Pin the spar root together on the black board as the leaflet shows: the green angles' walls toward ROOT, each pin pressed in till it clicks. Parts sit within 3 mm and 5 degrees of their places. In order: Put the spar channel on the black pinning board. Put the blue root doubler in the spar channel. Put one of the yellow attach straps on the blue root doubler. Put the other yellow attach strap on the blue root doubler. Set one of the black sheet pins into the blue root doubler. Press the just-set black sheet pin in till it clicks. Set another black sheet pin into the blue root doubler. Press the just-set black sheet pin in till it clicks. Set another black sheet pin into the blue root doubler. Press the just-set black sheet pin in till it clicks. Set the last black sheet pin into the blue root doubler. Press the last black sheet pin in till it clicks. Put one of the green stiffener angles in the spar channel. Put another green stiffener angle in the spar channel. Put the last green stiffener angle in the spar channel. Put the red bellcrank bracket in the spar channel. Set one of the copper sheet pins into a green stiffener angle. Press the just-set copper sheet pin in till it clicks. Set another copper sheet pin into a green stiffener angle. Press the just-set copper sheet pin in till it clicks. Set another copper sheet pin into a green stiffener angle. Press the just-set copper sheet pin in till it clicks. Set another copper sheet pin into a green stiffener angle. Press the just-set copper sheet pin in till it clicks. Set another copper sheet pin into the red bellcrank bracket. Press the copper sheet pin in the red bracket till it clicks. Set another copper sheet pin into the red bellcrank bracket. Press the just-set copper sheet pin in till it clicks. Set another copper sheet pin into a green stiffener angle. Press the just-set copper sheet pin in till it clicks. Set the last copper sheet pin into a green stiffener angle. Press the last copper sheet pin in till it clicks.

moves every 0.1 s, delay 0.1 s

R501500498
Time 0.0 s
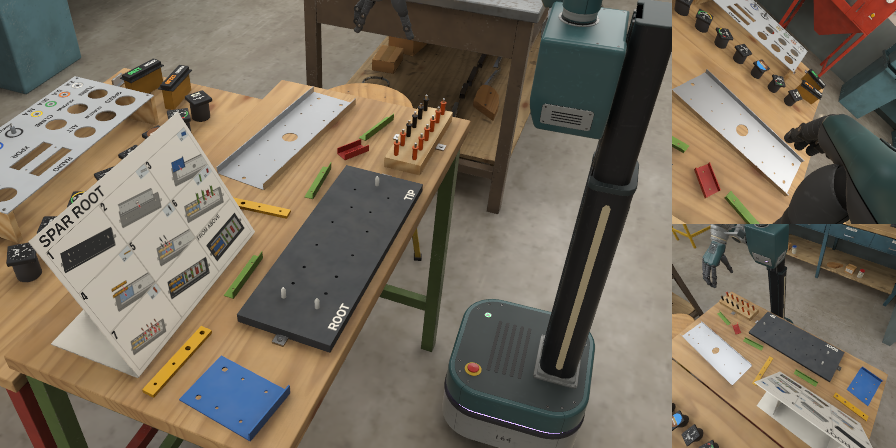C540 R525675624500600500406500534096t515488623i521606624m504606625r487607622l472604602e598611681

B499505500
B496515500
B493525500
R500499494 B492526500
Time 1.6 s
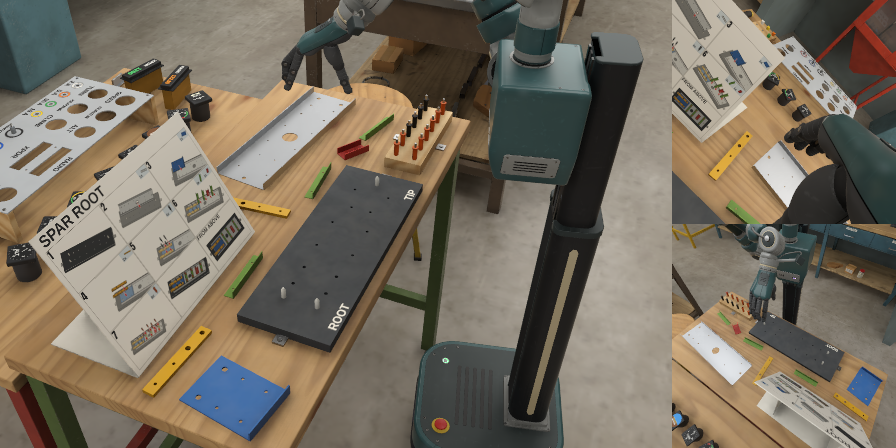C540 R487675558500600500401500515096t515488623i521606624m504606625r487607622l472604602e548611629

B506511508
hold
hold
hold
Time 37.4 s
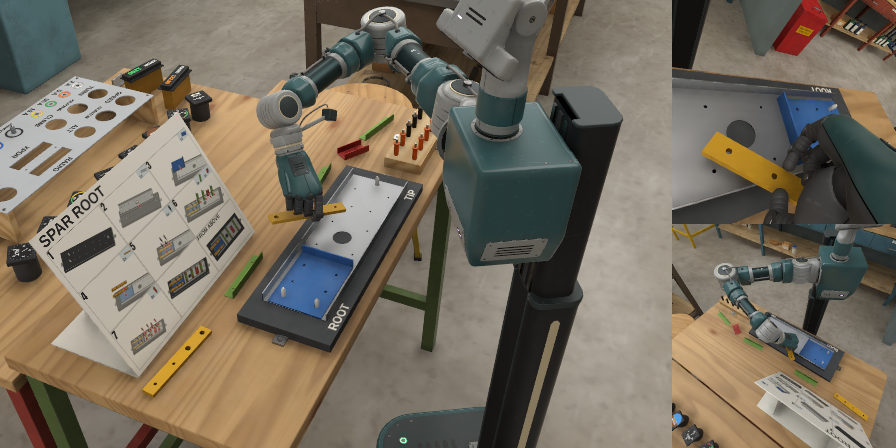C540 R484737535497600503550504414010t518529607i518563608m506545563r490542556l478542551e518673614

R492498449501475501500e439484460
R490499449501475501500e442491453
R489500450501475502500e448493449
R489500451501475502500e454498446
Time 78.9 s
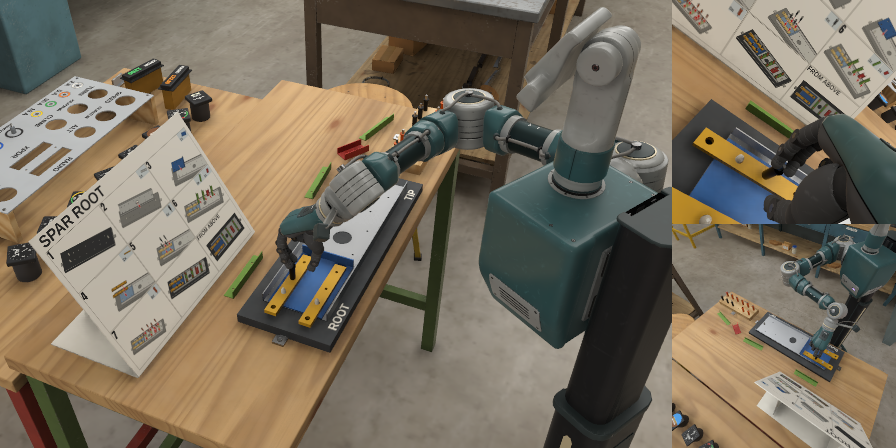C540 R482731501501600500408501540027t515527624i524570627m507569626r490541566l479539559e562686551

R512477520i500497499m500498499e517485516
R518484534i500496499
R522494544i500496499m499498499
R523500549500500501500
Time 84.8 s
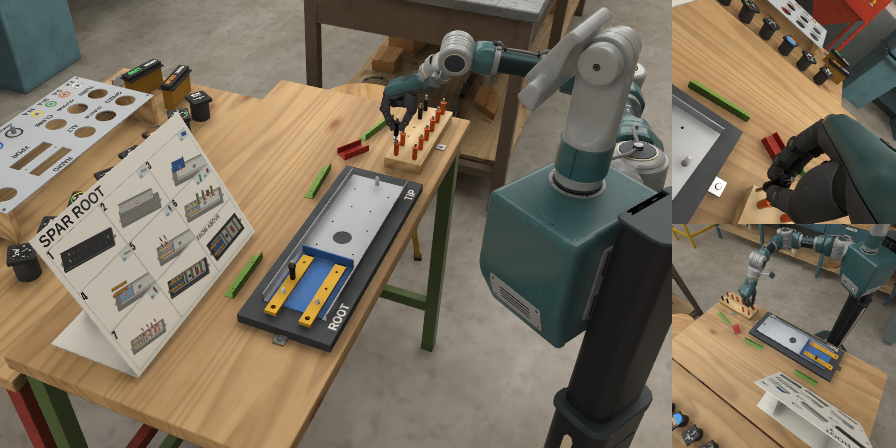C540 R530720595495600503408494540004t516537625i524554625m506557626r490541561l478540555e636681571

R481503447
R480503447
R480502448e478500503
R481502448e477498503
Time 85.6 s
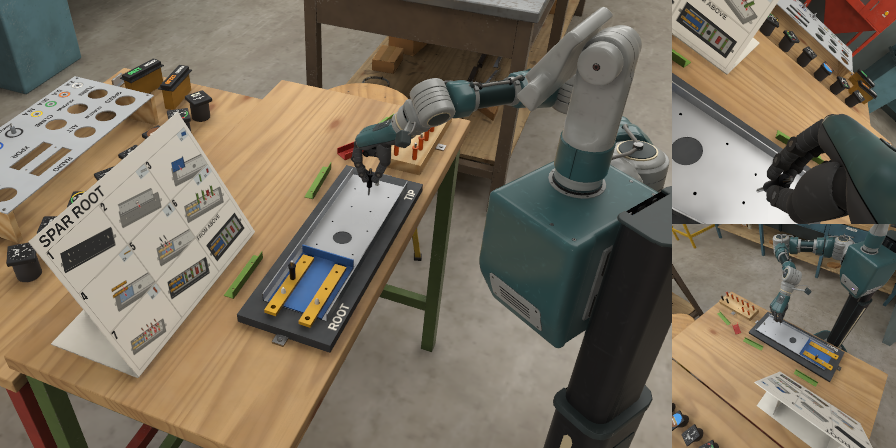C540 R514723550495600502408495540004t515537625i524554625m507557626r490542560l478540555e615682572

R480502447e456500495
R481503447
R481502447
R481502447
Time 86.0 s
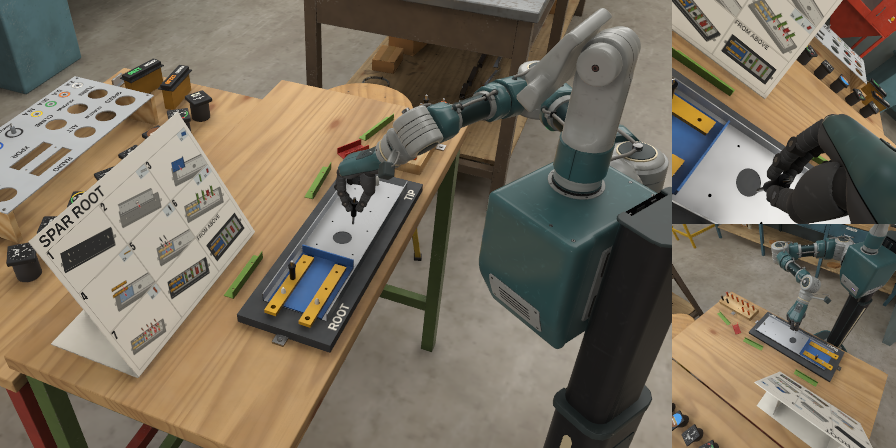C540 R505724527495600502408495540004t515537625i524554625m507557626r490542560l478540555e595683569

R481503447
R481503448e452500478
R482503450
R483505454
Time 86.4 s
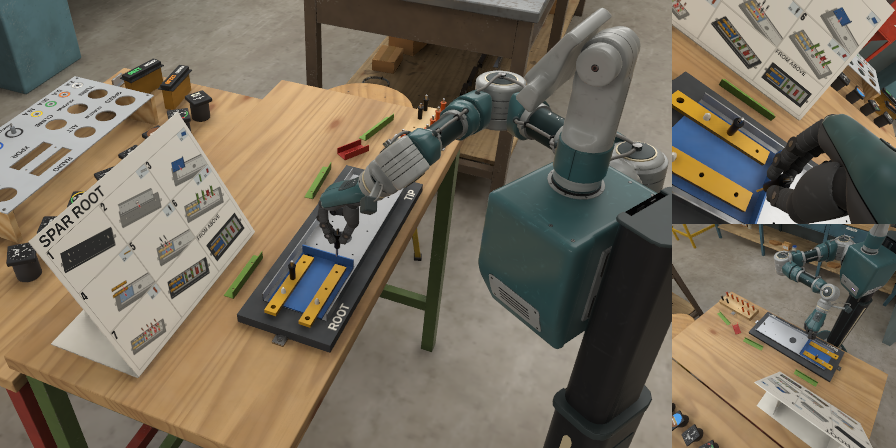C540 R497726505496600502408495540004t515537625i524554625m507557626r490542560l478540555e574684560

R488510465
R493512478
R497508490
hold
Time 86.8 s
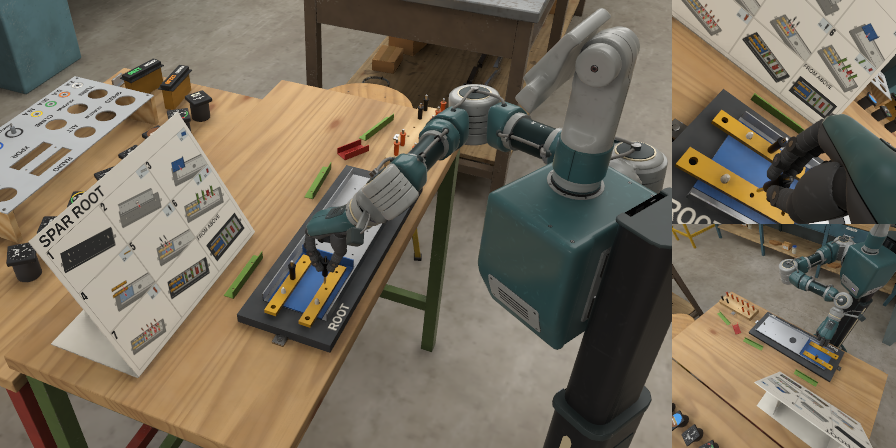C540 R493730495496600502408495540004t515537625i524554625m507557626r490542560l478540555e565687553

hold
R500500499
hold
R500501498502500498500
R501502498504500496500
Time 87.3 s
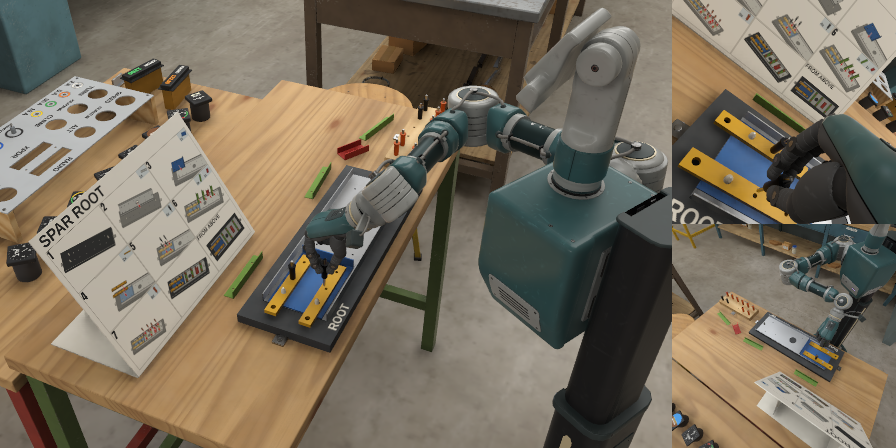C540 R493730495496600502408496540004t515537625i524554625m507557626r490542560l478540555e564687553

R500503499504500497500
R500504499
R501504499
R501504499
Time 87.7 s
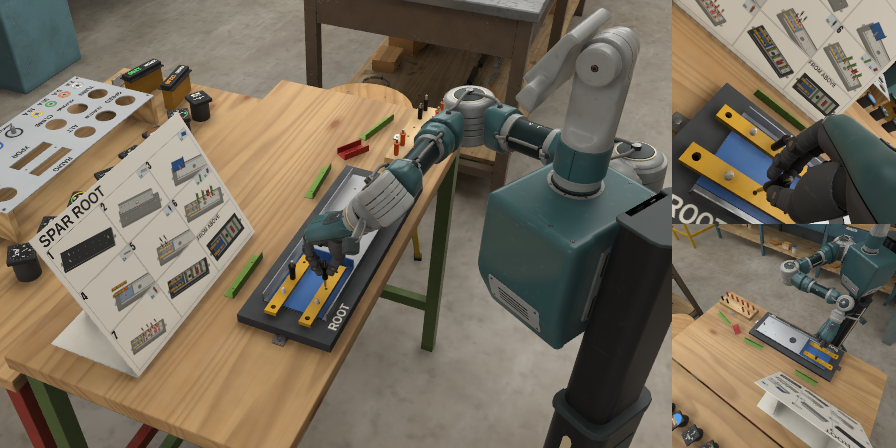C540 R493732495500600506408497539004t515537625i524554625m507557626r490542560l478540555e563686552

R500503499
R500502499
hold
hold
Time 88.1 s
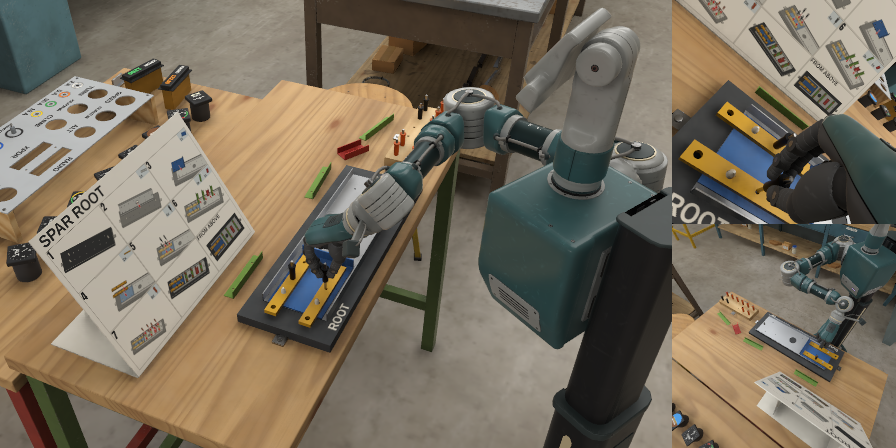C540 R493733495500600506408497539004t515537625i524554625m507557626r490542560l478540555e563687551

R501500499
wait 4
R501501499
hold
hold
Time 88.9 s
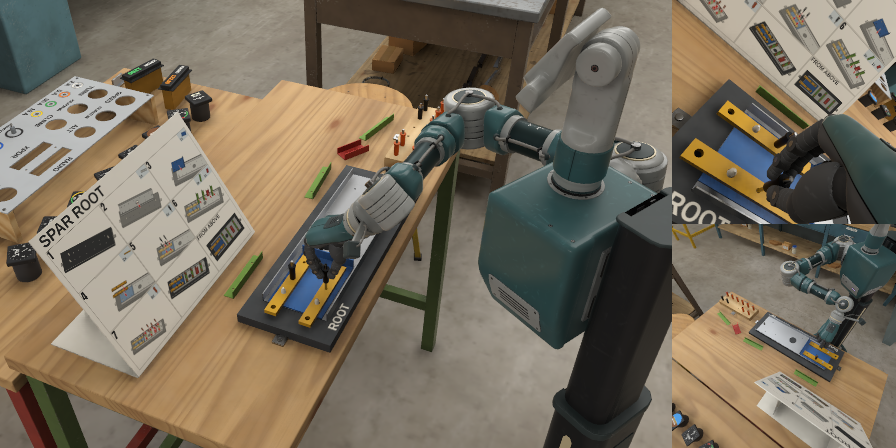C540 R494733495500600506408497539004t515537625i524554625m507557626r490542560l478540555e563687552

hold
R500502499t500510496i499498499m499494497
R501503499t500516494i498495498m499491495r500500499l501500499
R501504499t501518493i498494498m499490495r500501498l501501498
R500505499t500515495i499495498m500491496r500501497
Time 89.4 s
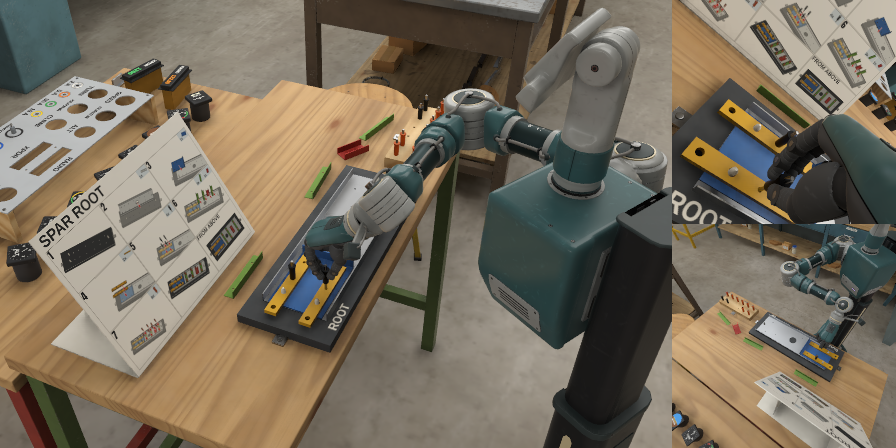C540 R494734495499600506408497539002t516538624i523554625m506557625r490542559l479541554e563688552

R500507499t500512496l500501498
R501509499500500499500t500514495r500501498l500500498e502510500
R501510500t500516494i499495498m499490495r500501498l500500498e503516499
R501508500t500517493e503515499
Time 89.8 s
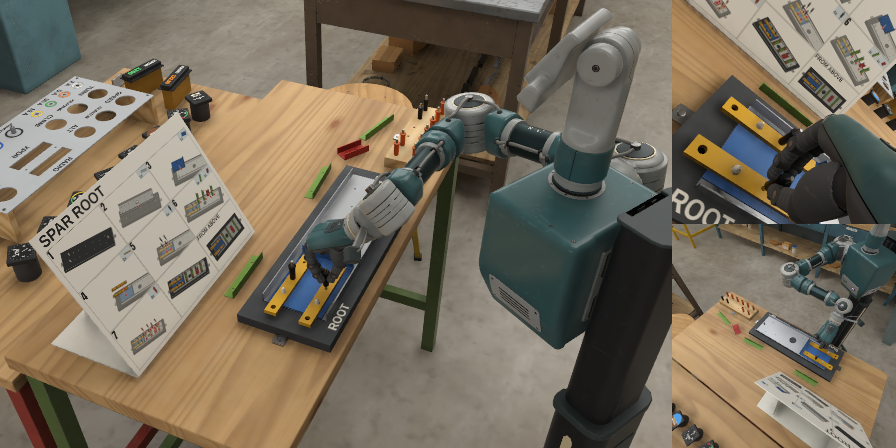C540 R494736495499600506408497539002t516538624i524553625m507557625r490543557l478541552e564691551

hold
R501506499t500516494
hold
hold
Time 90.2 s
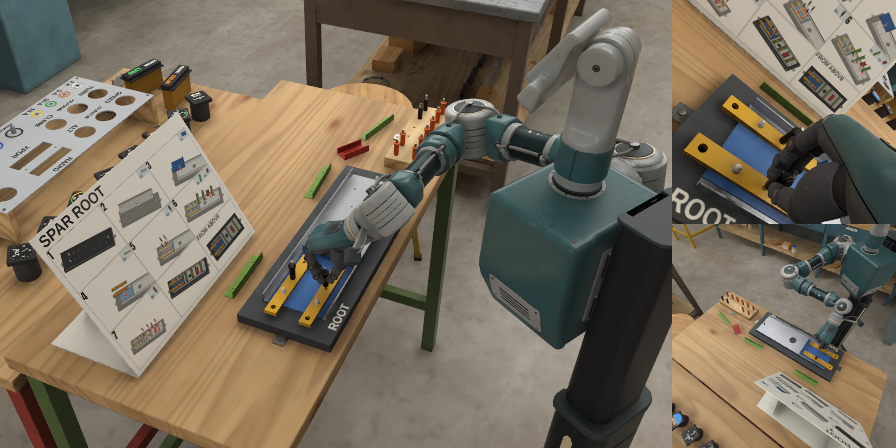C540 R494737495499600506408497539001t516539624i524553625m506557625r490543556l478541551e564693551

R500503499t500511496i499496499m500492497
R500501499t500504499i500499500m500497499
R500500499t500499500i500501500m500501500
R500498499t500499500m500501500
R500491499t500499500i500502500m500502500
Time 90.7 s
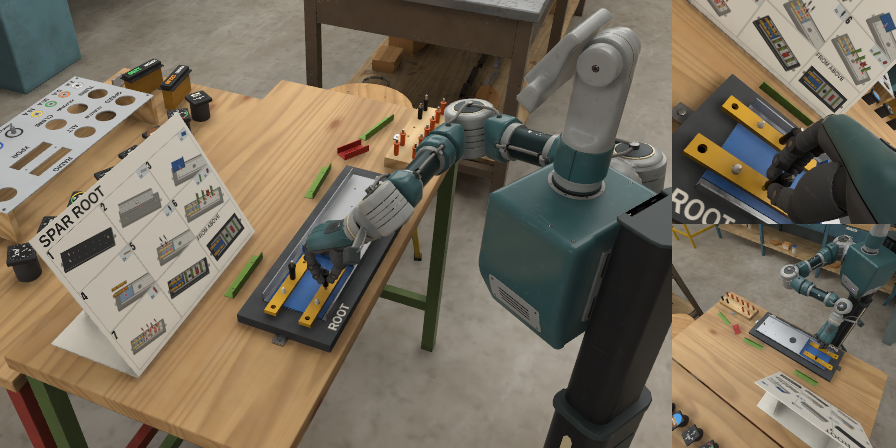C540 R494736495500600506408497539003t516538624i525554625m506558625r490543556l478541551e564693551

R500484499t500498500i500503500m500502500
R503480498497500500500t500495500i500508500m500505500r500499501l500499501
R507481497494500500500t499491500i501511500m500508499r500500503l501498503
R510489497495500499500t499492500i499509500m500505499r500498506l500498505
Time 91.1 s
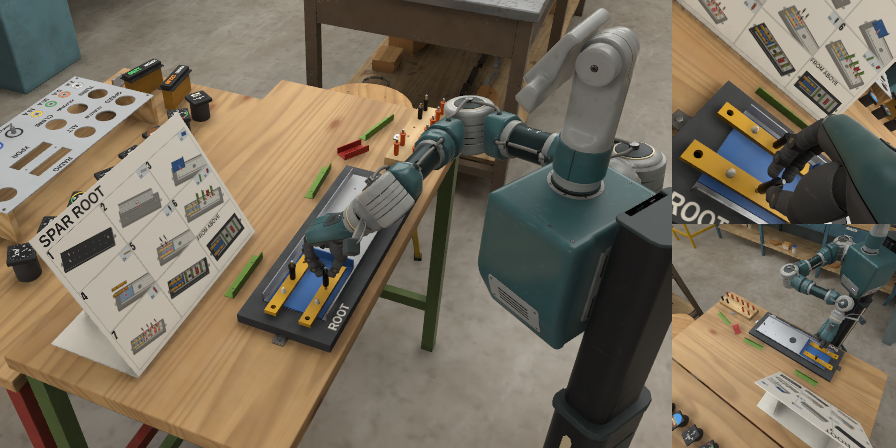C540 R494730494500600503408499539012t516534624i525560625m506563626r490543557l478541552e565691552

R511497496m500502500r500499504l500499503
R507504496t500499500i499501500r500497504l500500502
R503508497r500498503l501500502
R501509498r500499503
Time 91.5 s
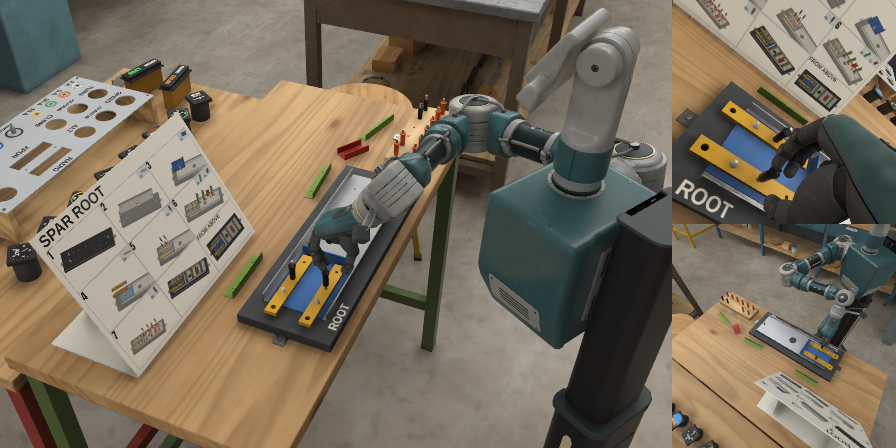C540 R498729493501600500408501539024t515527624i524566625m506566625r490540562l478539556e566692553

R500508499r500500502
R500508499r500500502l500500502
R501508500500500500500m501501500r500500502
R502511500r500501501l500500502
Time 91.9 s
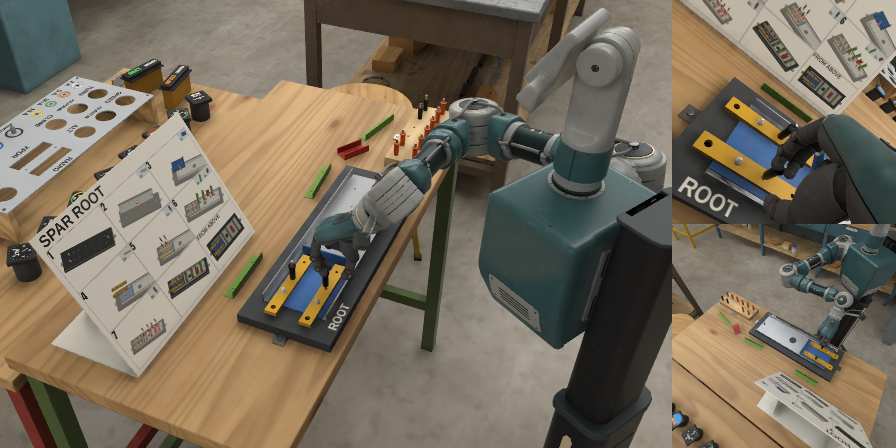C540 R498732493500600500408500539022t515527624i524565625m506565625r490540565l479539558e566693553

R501513500i500502501m501503501
R501515501
R502517501i500504502m500504502
Ri500505502m500504502e502503501
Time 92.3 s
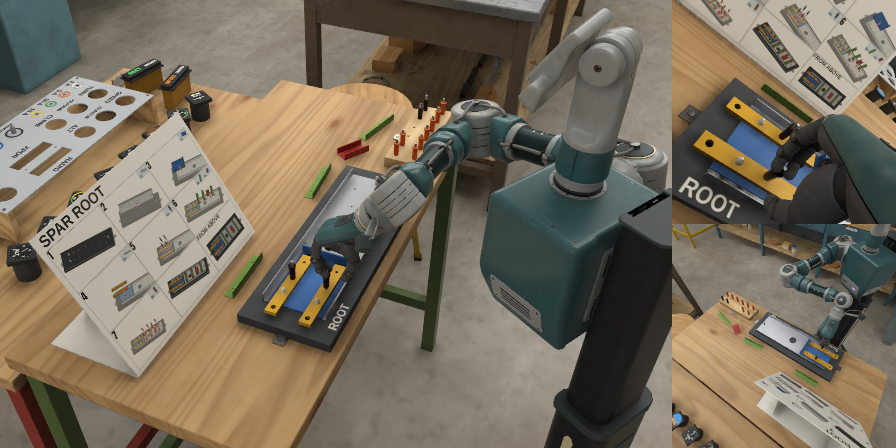C540 R498734493499600500408499539022t515527624i524564624m506565624r490540566l479539559e567695553

Rm500505502
Ri500506503
Ri500507503m501505503
R501510500
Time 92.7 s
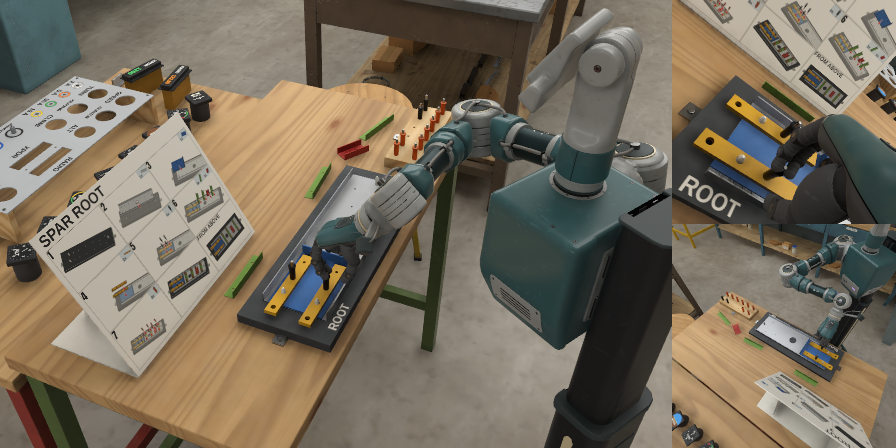C540 R498734493498600500408498539022t515527624i523564625m506565625r490540566l479539559e567694553

R500505499i500507502
R499498499i500507502m500504502
R499492499i500507501
R500484499
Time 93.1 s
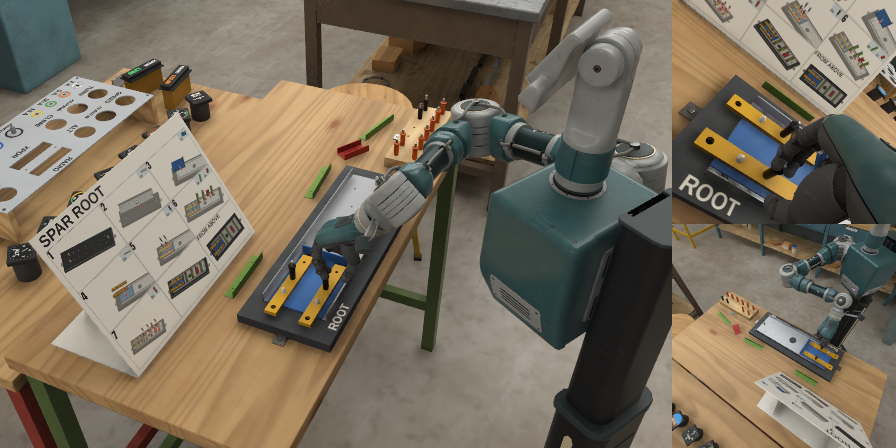C540 R498733493500600500408500539026t515527624i524569627m506568627r490540566l479539559e566693553

R503473505500501500500i500501500
R507469514500502500500i500496499m500498499
R512477531500503500500i500495498m500497498e523487518
R516488545500505500500e536490525
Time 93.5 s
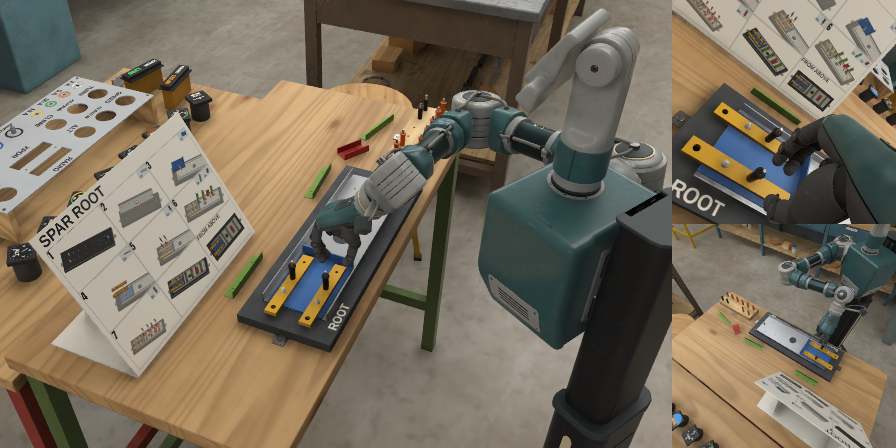C540 R500721500500600500409500542026t515527624i524568626m506568626r490540566l479539559e571687557

R518496551500506501500m500498499e543497525
R518500551501506501500
R518502550501506500500
R518503550501506500500
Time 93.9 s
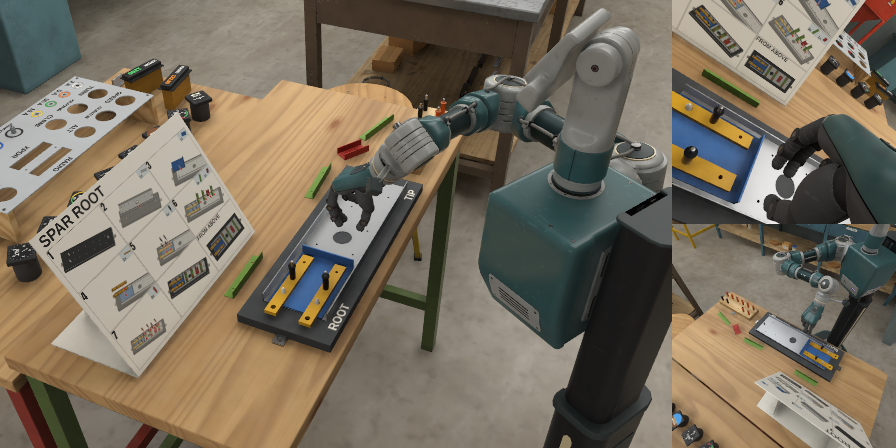C540 R507720520499600500413499549024t515527624i524567625m506566625r490540566l479539559e590687567

R518503551501506500500
R517502551500506500500
R517502550500506500500e542498507
R518503550501506500500
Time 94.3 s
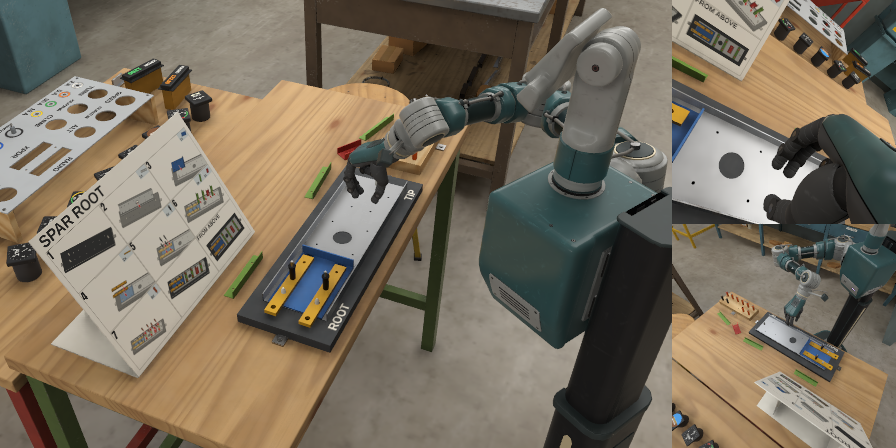C540 R515721543499600500418499557024t515527624i524567625m506566625r490540566l479539559e609688571

R518502550501506500500
R518502550501506500500
R517502551501506501500
R517502550501506501500
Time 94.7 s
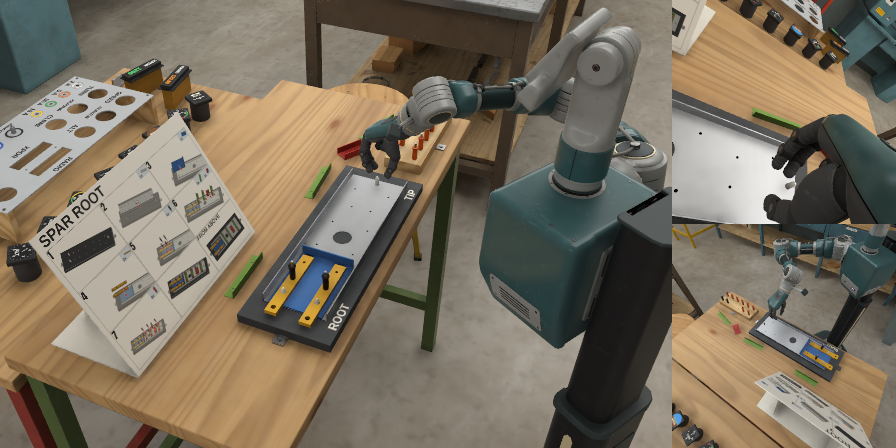C540 R524722569498600501424498565024t515527624i524567625m506566625r490540566l479539559e624688572

R518503550501506500500e525496498
R518502550501506500500
R517501550501506501500
R517502550501506501500
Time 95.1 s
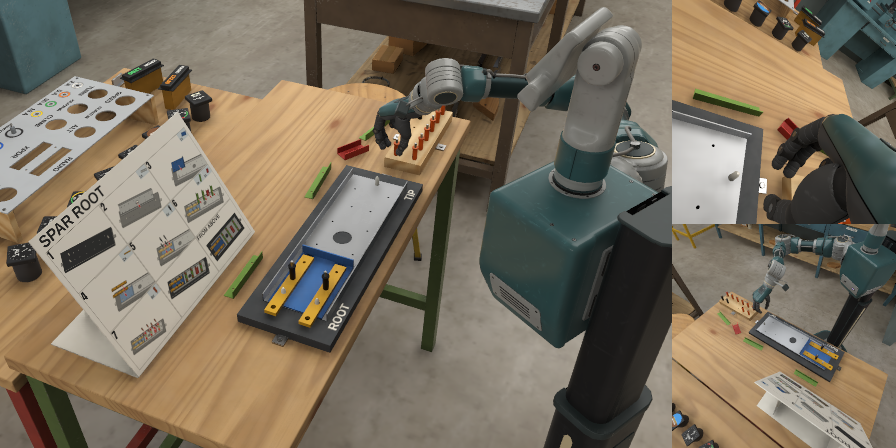C540 R531723589498600502429497571024t515527624i524567625m506566625r490540566l479539559e633687571

R518503550501506500500
R518502550501506500500
R518501550501506500500
R518501549501506500500e501497500
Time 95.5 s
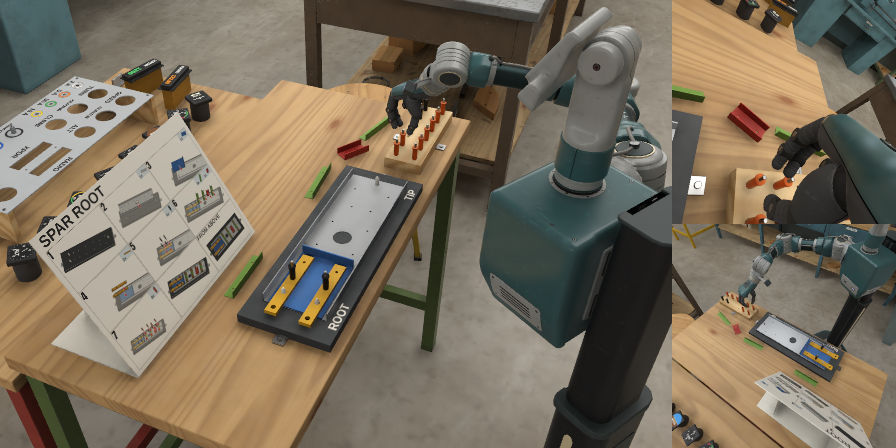C540 R539724612497600503436496577024t515527624i524567625m506566625r490540566l479539559e636687570

R517502549501506501500
R517502550501506501500
R517503550501506500500
R517504547501506500500
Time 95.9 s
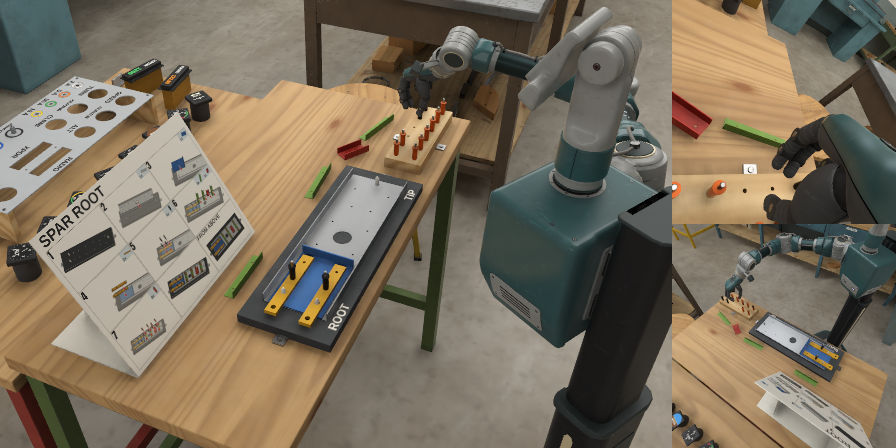C540 R547726637497600503444496583024t515527624i524567625m506566625r490540566l479539560e633687571

R512508535501504500500
R508512522501503500500
R504508509
R501502501
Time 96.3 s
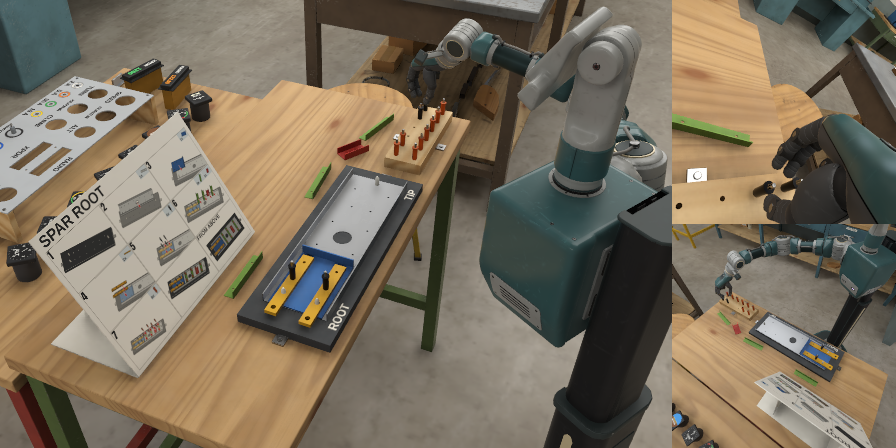C540 R551730649497600504448495585024t515527624i524567625m506566625r490540566l479539560e628688571

hold
hold
hold
hold
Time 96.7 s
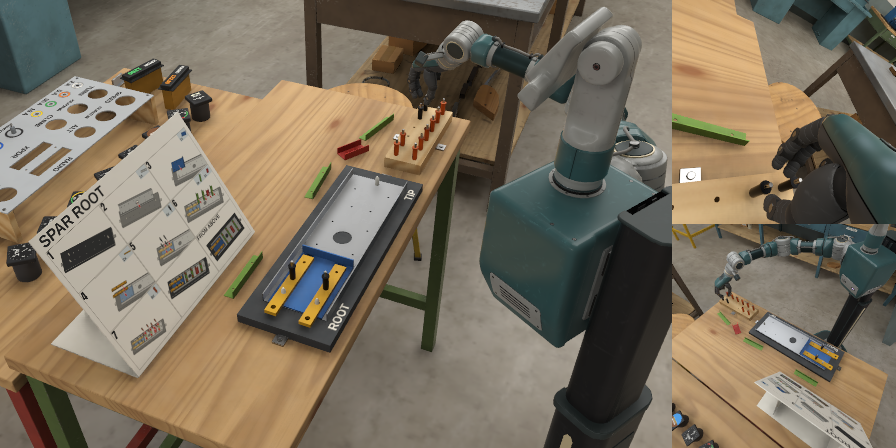C540 R551730649497600504448495585024t515527624i524567625m506566625r490540566l479539560e628688571

R498499498
R498498498
hold
hold
R500499498
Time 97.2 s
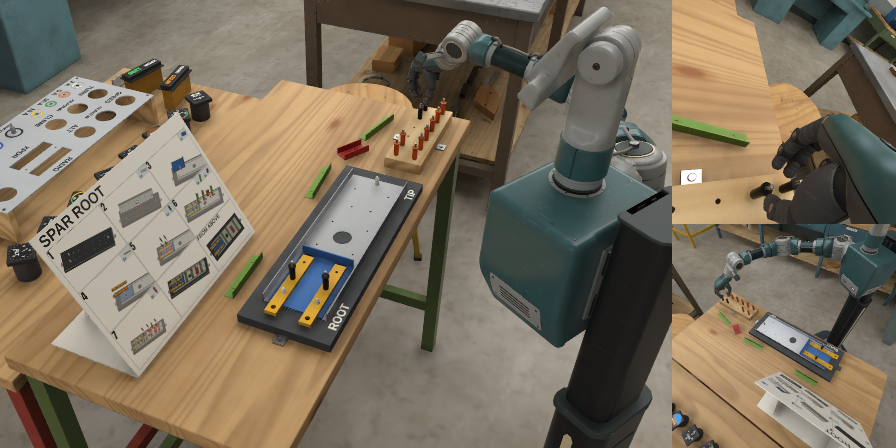C540 R551729649497600504448495585024t515527624i524567625m506566625r490540566l479539560e628688571

R500500498
R500505498
R500510498501499501500
R499514498
R500515498500500500500
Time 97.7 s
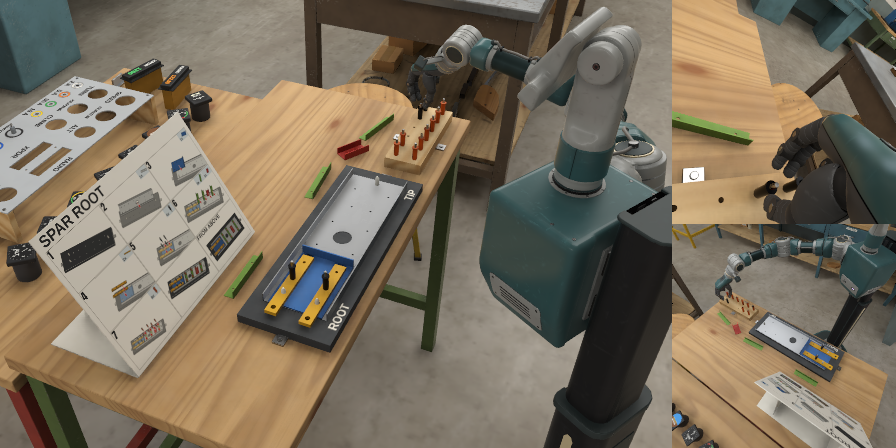C540 R551734649496600505447494585024t515527624i524567625m506566625r490540566l479539560e629690571

R499513498e496503500
R500510498
R500505498
hold
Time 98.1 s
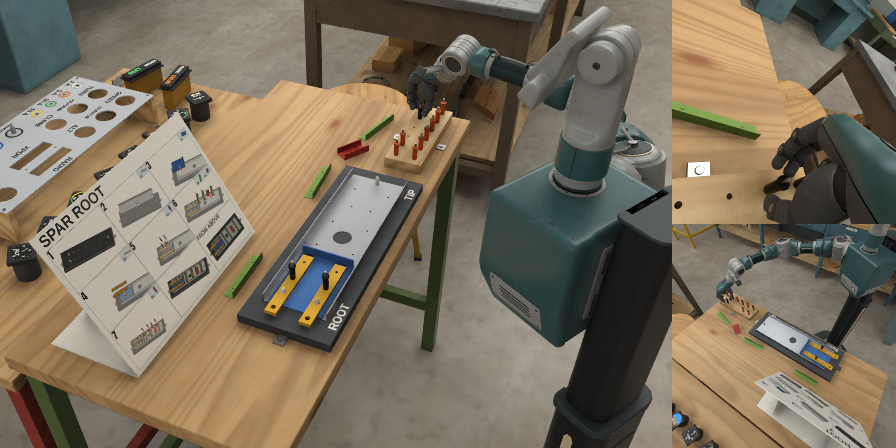C540 R551738649496600505447494585024t515527624i524567625m506566625r490540566l479539560e628691571

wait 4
R500498499
hold
hold
hold
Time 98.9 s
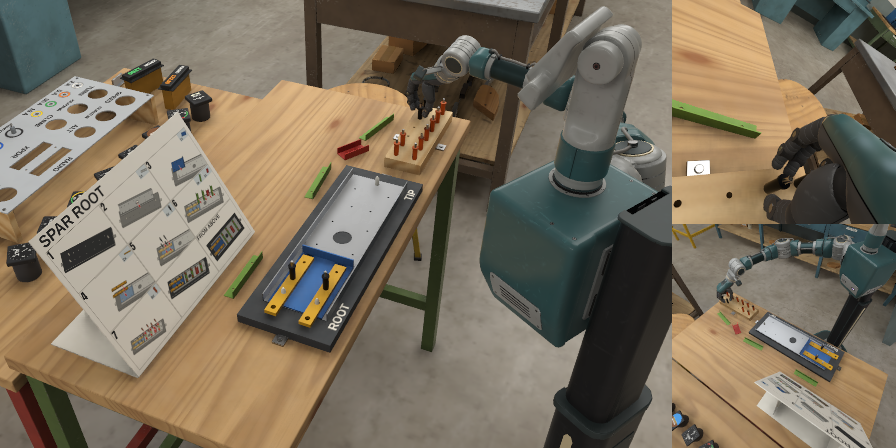C540 R551738649496600505448494585024t515527624i524567625m506566625r490540566l479539560e628691571

R500499498t500504500i500497500m500495500
hold
Rt500504500i500497500m500495500
Rt500504500i500496500m500495500
Rt500504500m500495500
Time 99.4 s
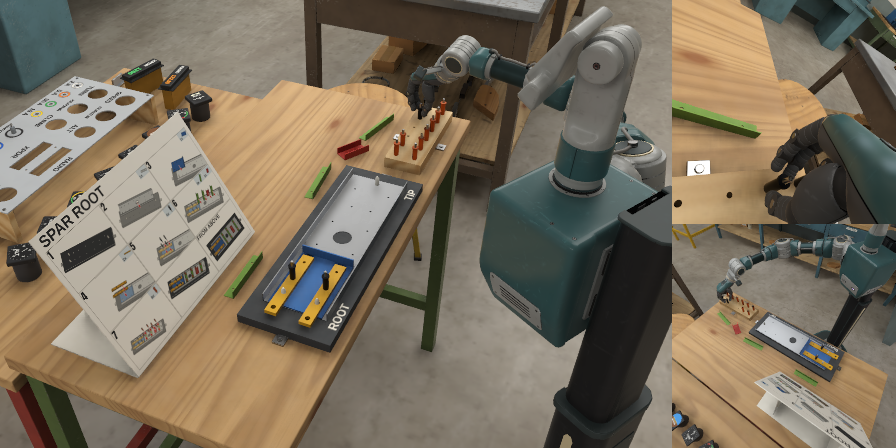C540 R551738649496600505447494585015t515532624i524563625m506560625r490540566l479539560e628691571

Rt500504500i500496500m500495500
Rt500504500i500496500m500495500
Rt499500500i500496500m500497500
Ri500496501m500500499
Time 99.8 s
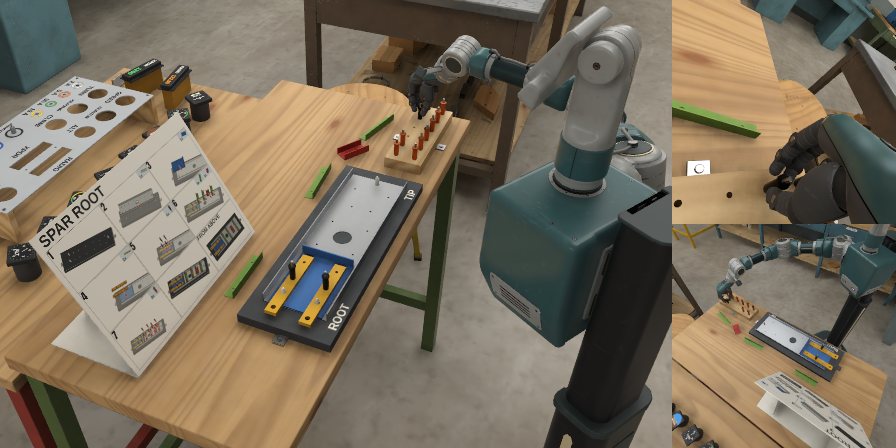C540 R551738649496600505447494585008t516535625i524558625m506556626r490540566l479539560e628691571

Ri500496500
Ri500495500
Rt500503499i500498499m500499499
Rt501506498i499498499m500497499r500500498l500500498
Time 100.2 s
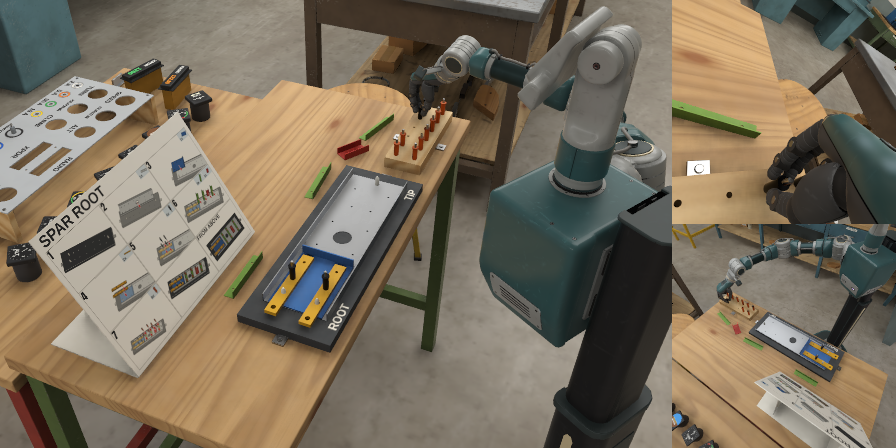C540 R551738649496600505448494585006t515534625i524554626m506557625r490540566l479539560e628691571

Rr500500497
R500489498t501504499l500500497
R499473498r500500497
R496460492500499500500l500501498
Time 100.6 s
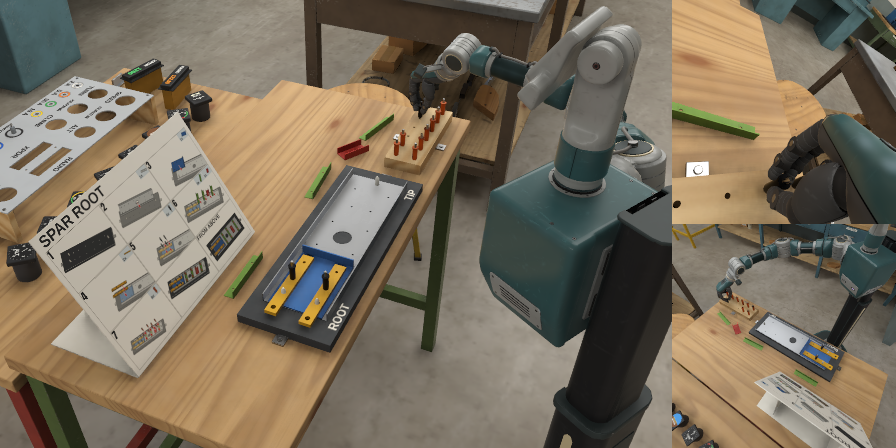C540 R551733649496600505447494585005t515535624i523554625m507556625r490540563l478539557e629689571

R491455482500498500500t500504499r500501498
R485464469500496500500
R479480459500495500500e506491500
R476493453500494500500
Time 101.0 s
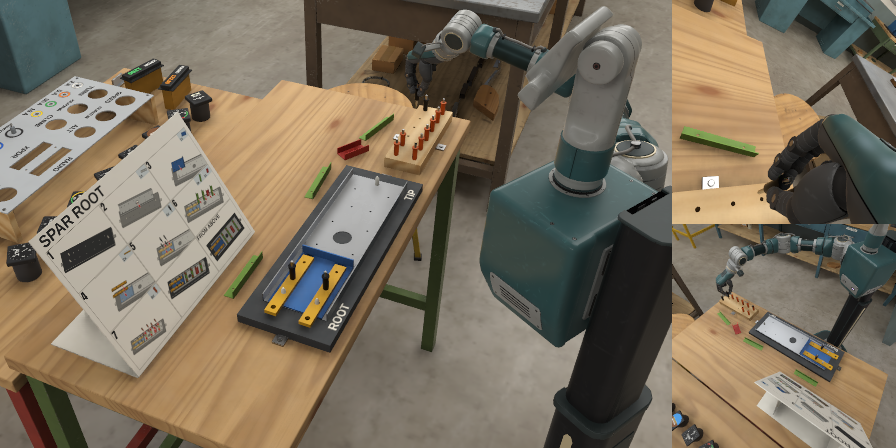C540 R545719637496600505443494582005t515535624i523554625m507556625r490541561l478540555e631684571

R475500450500494500500
R476502450500494500500
R476503450499493500500
R475503450499493500500
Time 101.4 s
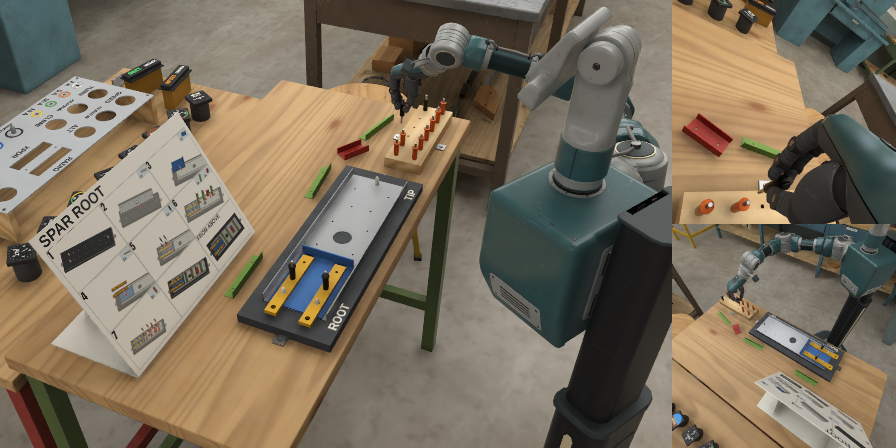C540 R533720613496600504435494575005t515535624i523554625m507556625r490541561l478540555e631685571

R474502450500494500500
R475502450500494500500e486499502
R476503450500493499500
R476502451500493500500
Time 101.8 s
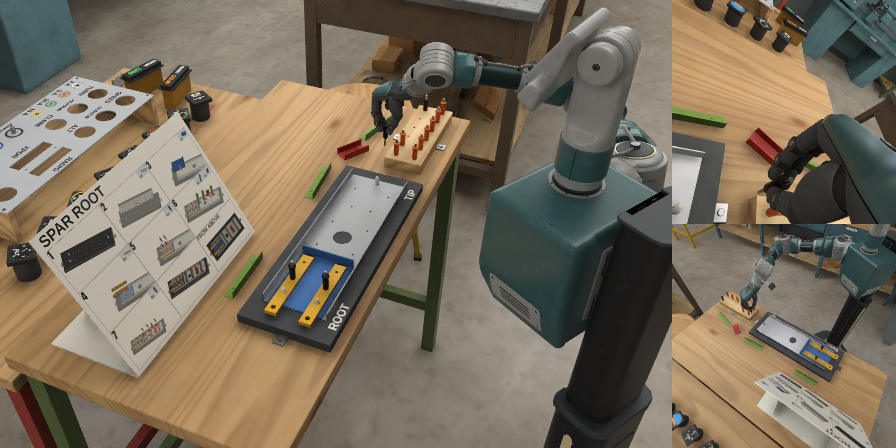C540 R524721594496600504428494570005t515535624i523554625m507556625r490541561l478540555e626686572

R475502451499494500500
R475502450499494500500
R475502449500494500500
R475502450500494500500e470502498
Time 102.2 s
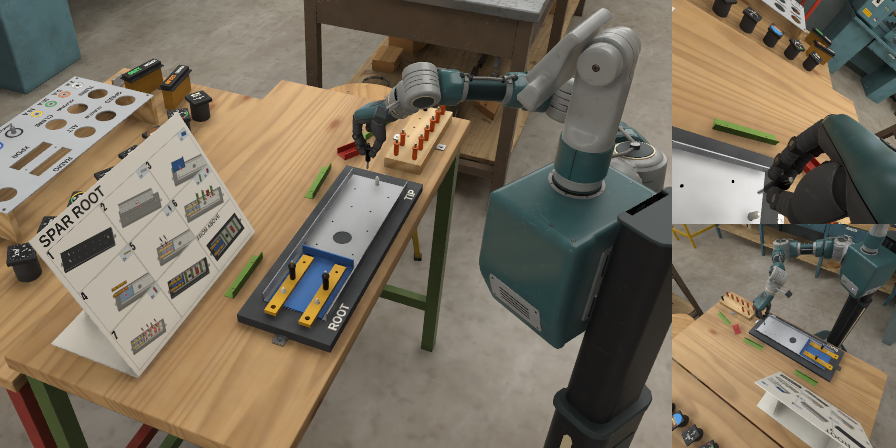C540 R513722573496600503422494563005t515535624i523554625m507556625r490541561l478540555e615688572

R475502450499493500500e469501497
R475503451500493500500e469502496
R476503450500494500500
R475502450500494500500
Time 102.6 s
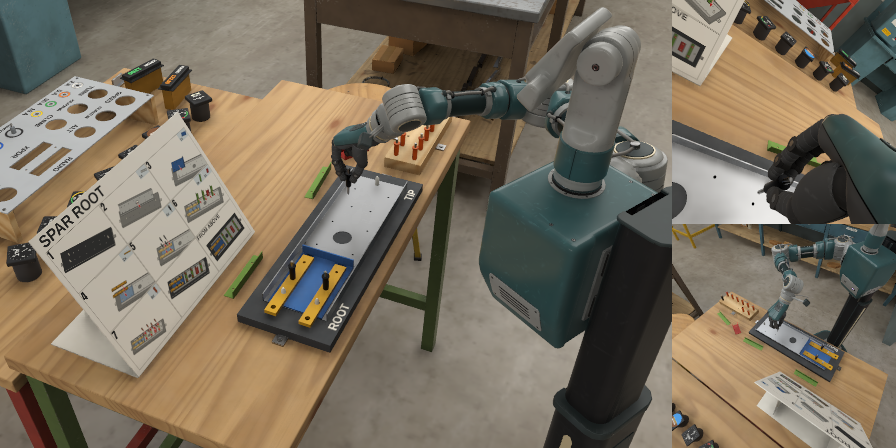C540 R502724552495600502417495555005t515535624i523554625m507556625r490541561l478540555e601689570

R475503450500494500500
R476503450500494500500t499504499
R476502451500493500500e462499485
R476503452500493500500
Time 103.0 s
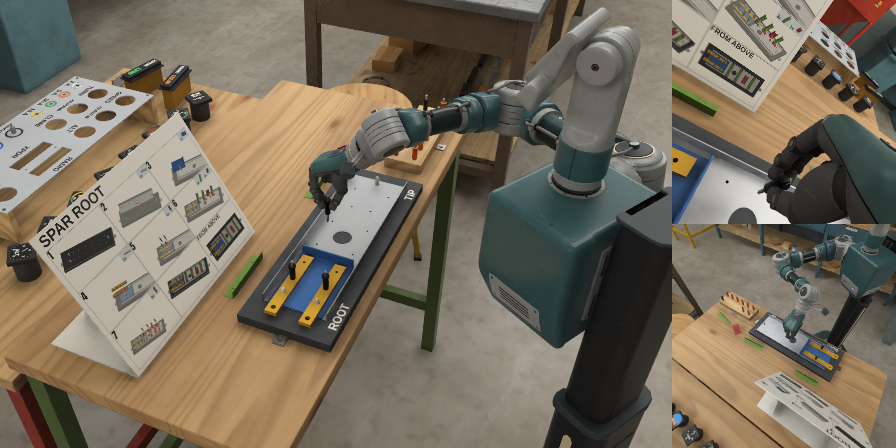C540 R491725531496600502412495546005t515535624i523554625m507556625r490541561l478540555e584690564

R478504454500494500500
R482507462500496500500
R487511473500497500500
R493511485
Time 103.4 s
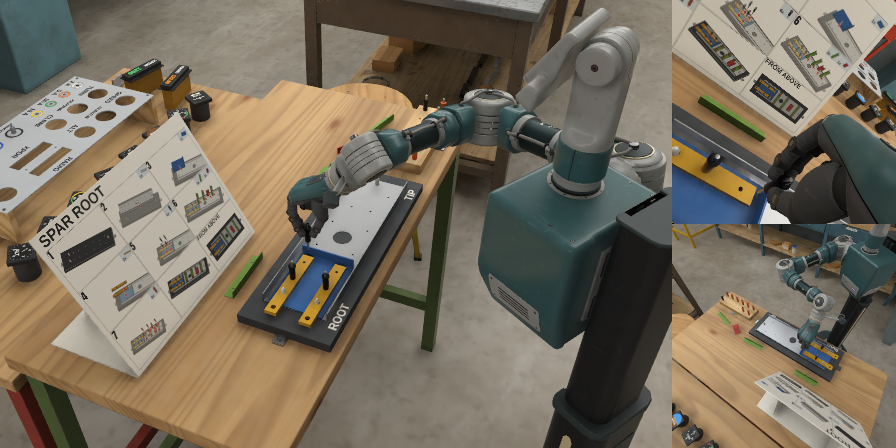C540 R483729514496600502408496540005t515535624i523554625m507556625r490541561l478540555e572692557

R498506494500499501500
hold
hold
hold
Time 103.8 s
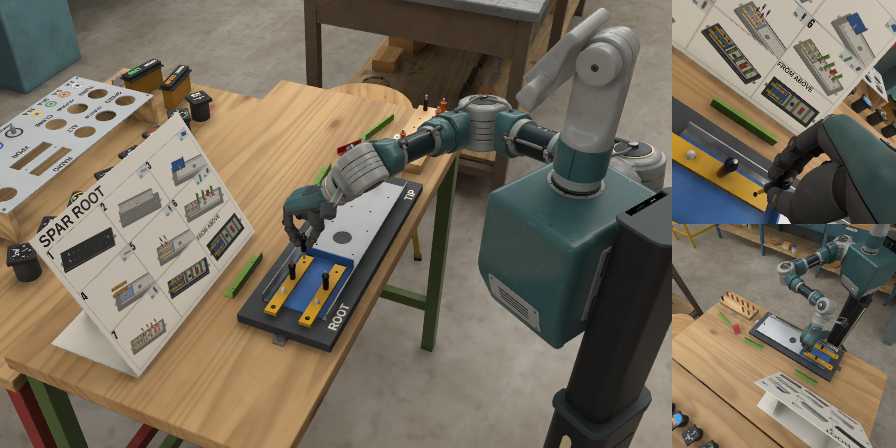C540 R483730513495600502408495539005t515535624i523554625m507556625r490541561l478540555e571693557

hold
hold
R501500499
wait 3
R499503499501500499500
R499505499501500498500
R499505498
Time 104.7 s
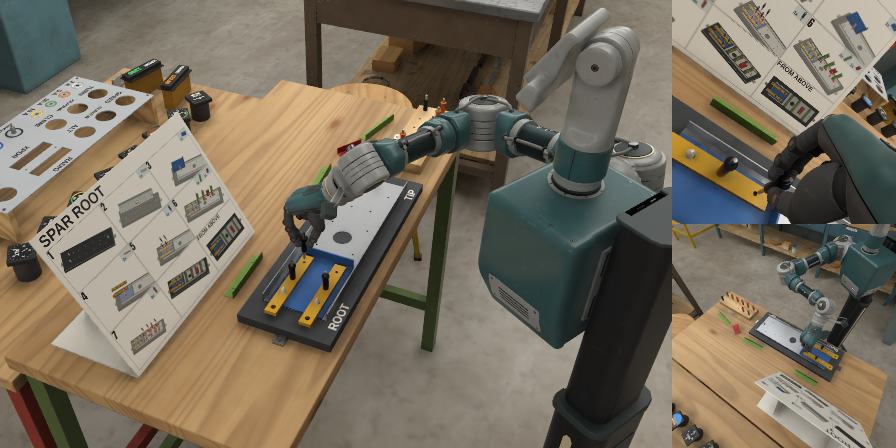C540 R482731514497600503408496539005t515535624i523554625m507556625r490541561l478540555e571693556

R500504498
R500503499
R500502499
hold
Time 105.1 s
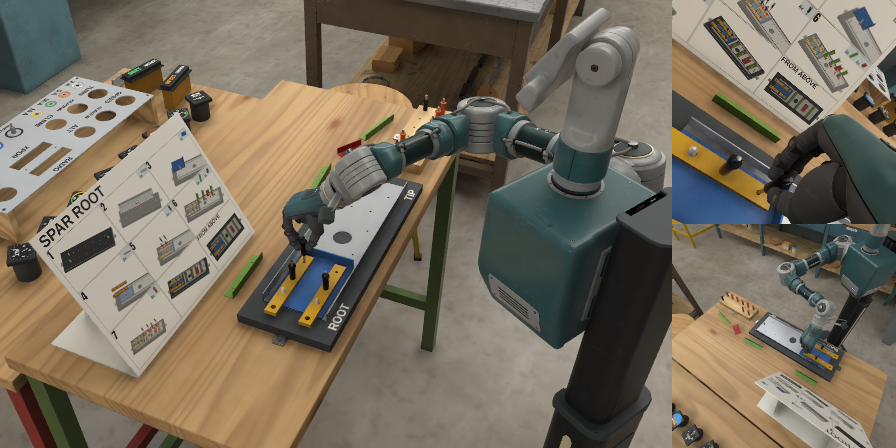C540 R482733514497600503408496539005t515535624i523554625m507556625r490541561l478540555e570694556

R501501498
hold
hold
R500501499t501505499m499496499
